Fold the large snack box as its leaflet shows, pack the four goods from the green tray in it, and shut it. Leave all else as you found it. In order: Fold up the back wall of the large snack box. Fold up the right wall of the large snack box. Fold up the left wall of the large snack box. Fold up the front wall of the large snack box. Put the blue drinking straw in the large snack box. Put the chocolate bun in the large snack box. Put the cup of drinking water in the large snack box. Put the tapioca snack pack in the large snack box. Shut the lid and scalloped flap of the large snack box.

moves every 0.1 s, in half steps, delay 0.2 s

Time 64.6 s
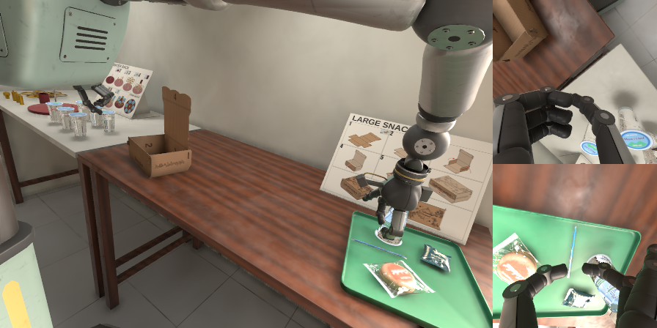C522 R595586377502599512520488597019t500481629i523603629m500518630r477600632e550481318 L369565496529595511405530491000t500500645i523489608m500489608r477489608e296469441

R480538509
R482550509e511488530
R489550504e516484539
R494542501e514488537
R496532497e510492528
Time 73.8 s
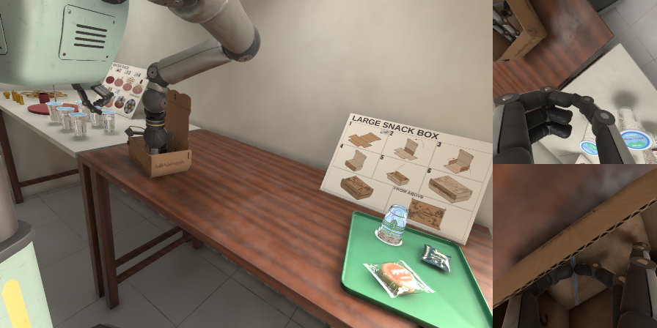C522 R435599460498599512481488597000t500489628i523590639m500506631r477586642e498492434 L369565496529595511405531491000t500500645i523489608m500489608r477489608e296468441

Rt500498500m500501500
Rt500496500i500504497m500505500r500506496
Rt500493500i500508494m500508500r500510493
Rt500490501i500509493m500511500r500509493
Rt500493501i500508493m500509500r500510492
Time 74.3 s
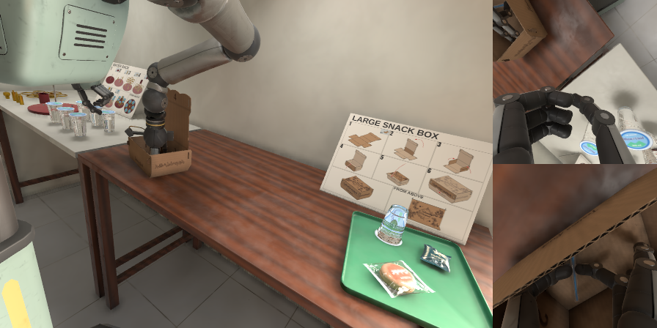C522 R435599460498599512481488597007t500486628i523593637m500510631r477592638e498492434 L369565496529595511405531491000t500500645i523489608m500489608r477489608e296468441

Ri500506495r500507494
Rt500499500r500507494
hold
Rr500503497
hold
hold
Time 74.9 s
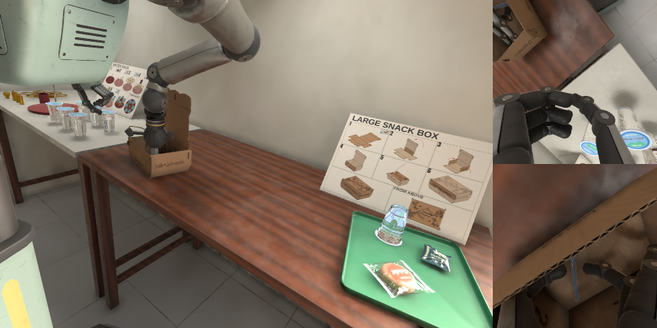C522 R435599460498599512481488597022t500479629i523602629m500519631r477600631e498492434 L369565496529595511405531491000t500500645i523489608m500489608r477489608e296468441

R503476496r500504497
R503450494
R503430494r500503497
R503422494r500501499
R503418494e510448504
R506422487500498500500e514446500
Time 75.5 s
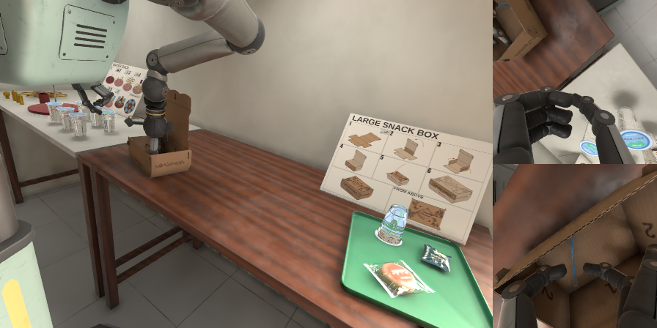C522 R435586460498599512481488597022t500479629i523602629m500519631r477603629e501485434 L369565496529595511405531491000t500500645i523489608m500489608r477489608e296468441

R519442456495492503500
R536468423491488507500
R555486407490486511500
R565492409492484511500
R573496412492484511500
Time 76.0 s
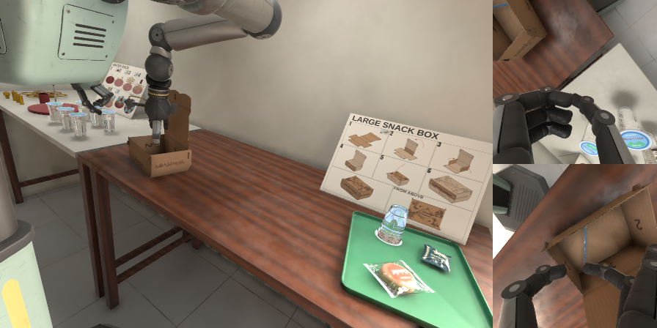C522 R442573446493599507474491596022t500479629i523602629m500519631r477603629e514477428 L368565496530595511405531491000t500500645i523489608m500489608r477489608e296468441

R576498417493486509500e595496424
R579500421493488509500
R582502428495488507500
R586504431495488507500
R589504433495490507500
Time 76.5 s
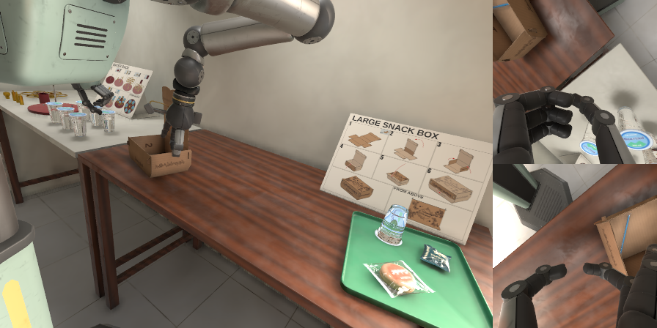C522 R462573424483599500462493592022t500479629i523602629m500519631r477603629e540478406 L369565496530595511405531491000t500500645i523489608m500489608r477489608e296468441

R591506435495492505500
R593506440497492504500
R592506442497492504500
R594506442495494503500
R596508444498496502500
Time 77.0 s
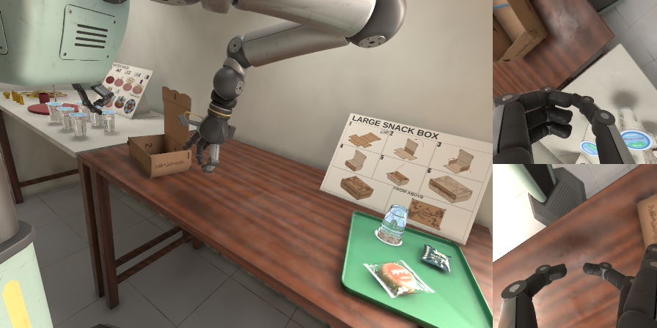C522 R486575407478597495455494589022t500479629i523602629m500519631r477603629e556478369 L369565496529595511405531491000t500500645i523489608m500489608r477489608e296468441

R598508447
R598506447498498500500
R597506448
R597506450e481500414
R597504452501500496500e480504422
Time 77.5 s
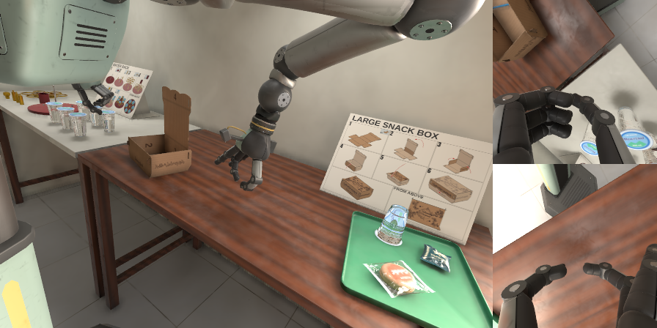C522 R513577392476597493453495588022t500479629i523602629m500519631r477603629e556476337 L369565496529595511405530491000t500500645i523489608m500489608r477489608e296468441

R597504452501502496500
R597504450501504496500
R597504450501504494500
R599504453501506492500
R599502453501508492500
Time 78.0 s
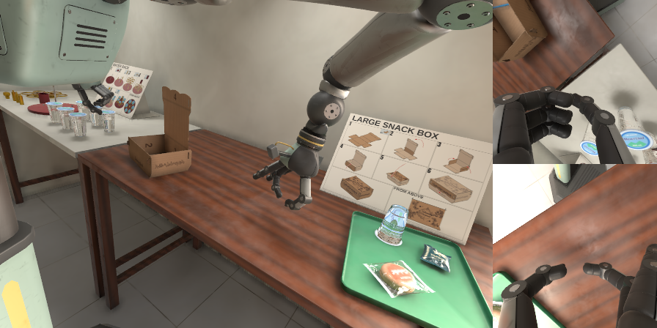C522 R539578379479598494455496589022t500479629i523602629m500519631r477603629e551476318 L369565496529595511405530491000t500500645i523489608m500489608r477489608e296468441

R597500452503508492500
R597500450504508490500
R595498450504510490500
R595496448504512488500
R596496446504514486500
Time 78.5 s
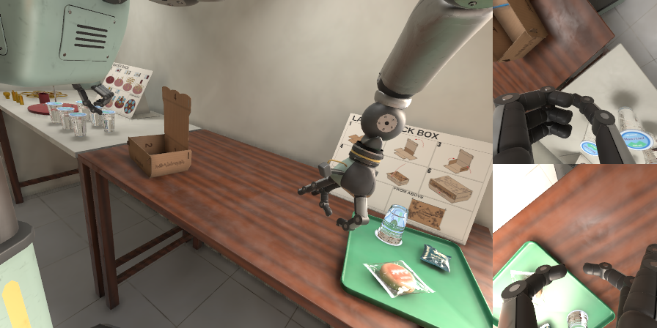C522 R566579366485599498462496593022t500479629i523602629m500519631r477603629e547473310 L369565496529595511405530491000t500500645i523489608m500489608r477489608e296468441

R592494444504514486500e491500480
R590492443506514487500e489506482
R575496445506514487500
R558500450504514488500
R533500469
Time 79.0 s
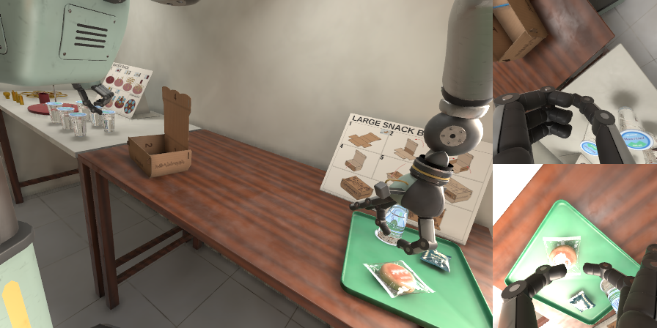C522 R590578352496600504474495596022t500479629i523602629m500519631r477603629e544473305 L369565496529595511405530491000t500500645i523489608m500489608r477489608e296468441

hold
R498498500500500498500
hold
hold
Rt500494507i500496503m500506506r500496504
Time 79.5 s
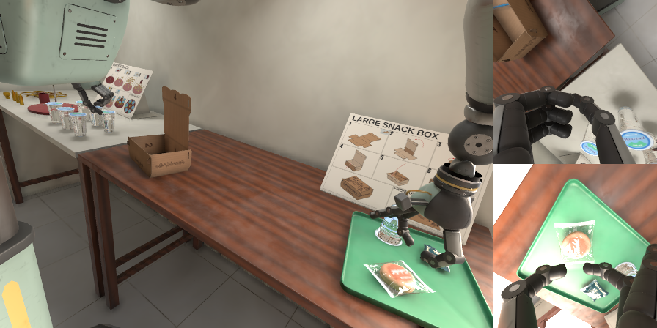C522 R595578348499600505478495597022t500479629i523602629m500519631r477603629e543472305 L369565496529595511405530491000t500500645i523489608m500489608r477489608e296468441

Rt500479515i500488509m500523515r500487510
Rt500458518i500479514m500543517r500477515
Rt500455512i500476514m500548510r500479513
Rt500462503r500482509
hold
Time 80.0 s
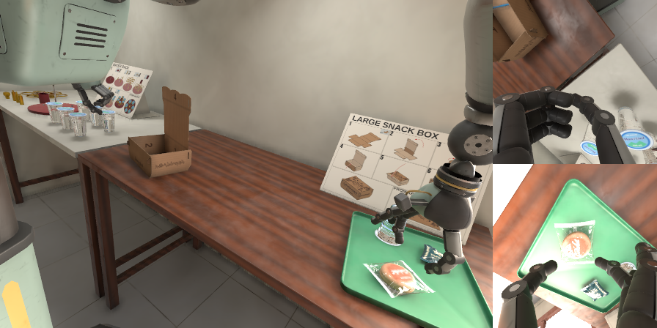C522 R595578348499600505478495597092t500447647i523585642m500556649r477584642e543472305 L369565496529595511405530491000t500500645i523489608m500489608r477489608e296468441

Rt500489497m500506498
Rm500502499
R498500500t500500499i500497500m500499499r500497500
R496510501t500504499i500494500m500495500r500494500
R493522503t500508500i500491500m500492500r500491500
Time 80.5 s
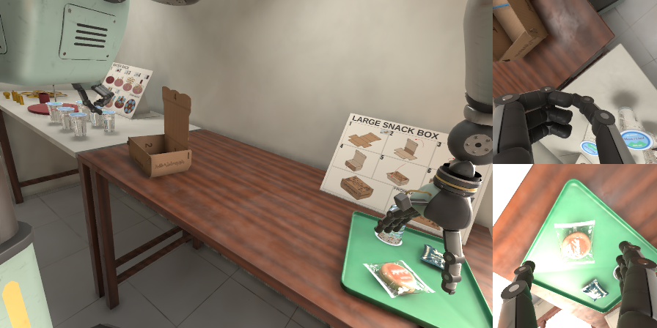C522 R595578348499600505478495597126t500426645i523574647m500573647r477574646e543472305 L369565496529595511405530491000t500500645i523489608m500489608r477489608e296468441

R493528503500502500500t500510500i500490500m500490500r500490500
R493530503t500511500i500489500m500490500r500489500
R493530503i500489500m500489500r500489500
R496530501t500507500i500496500m500496500r500495500
R496528499t500506500i500496500m500495500r500495500
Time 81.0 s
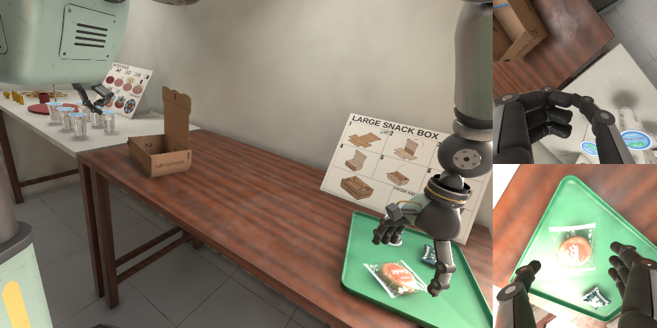C522 R594586349499600505478495598103t500439645i523559647m500559647r477559646e545474307 L369565496529595511405530491000t500500645i523489608m500489608r477489608e296468441

R496528499t500500501i500499500m500499500r500499500
R498528500i500496500m500496500r500496500
R498526498t500498499i500498500m500498500r500498500e503514509
R498514498t500503499i500498500m500498500e501510504
Rt500502499r500499500
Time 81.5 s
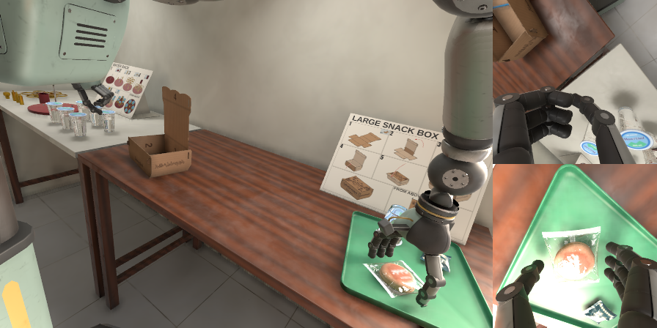C522 R593595349499600505479495598096t500440646i523554647m500554647r477554646e547477310 L369565496529595511405530491000t500500645i523489608m500489608r477489608e296468441

Rt500506500i500497500m500497500r500497500
R498498500t500502500i500499500m500499500r500499500
Rt500503500i500499500m500499500r500498500
Rt500500499i500499500m500499500r500498500
Rt500503500i500496500m500495500r500495500
Rt500506500i500492500m500492500r500494500
Rt500510500i500495500m500495500r500494500
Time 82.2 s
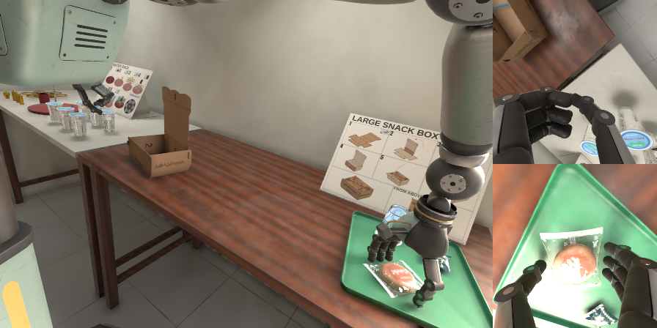C522 R593595349499600505479495598089t500445645i523552647m500552647r477551646e547477311 L369565496529595511405530491000t500500645i523489608m500489608r477489608e296468441

Rt500509500i500495500m500495500r500494500
Rt500502500i500495500m500496500
Rt500501500
Rt500501500
Rt500503500
Rt500501500r500499500
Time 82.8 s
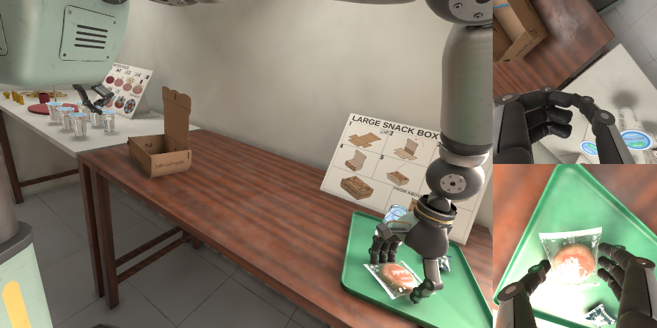C522 R593595349499600505479495598073t500453645i523543647m500543647r477543646e547477311 L369565496529595511405530491000t500500645i523489608m500489608r477489608e296468441

Rt500504500i500497500m500497500r500497500
Rr500496500
Ri500497500m500497500
Rt500504500i500497500m500497500r500496500
Rt500503500m500497500
Rt500502500
Ri500498500
Rt500501500
R496498499
hold
Rr500499500
Rt500500499
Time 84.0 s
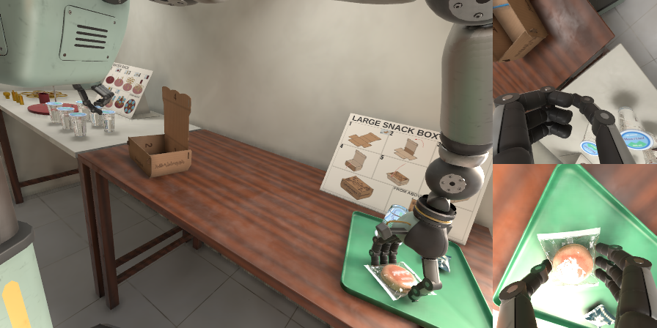C522 R593595349499600505479495598066t500456645i523540647m500539647r477539646e547477311 L369565496529595511405530491000t500500645i523489608m500489608r477489608e296468441

hold
hold
Rt500501500
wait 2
R496488497
R496476497
R498464500
R492456501500502500500
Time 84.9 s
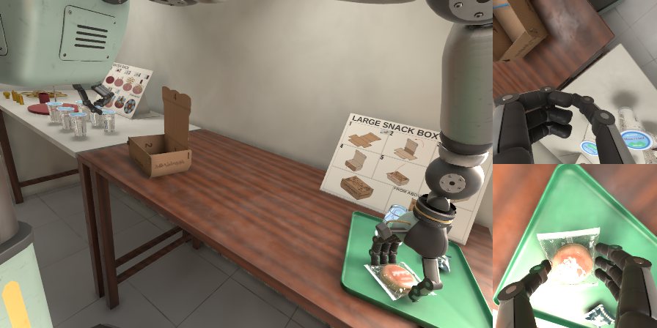C522 R593594349499600505479495598067t500455645i523540647m500539647r477539646e546476309 L369565496529595511405530491000t500500645i523489608m500489608r477489608e296468441

R468454513499506506500
R438454531498512512500
R417470540496514514500e493504491
R404484544496512514500
R398490545496510514500
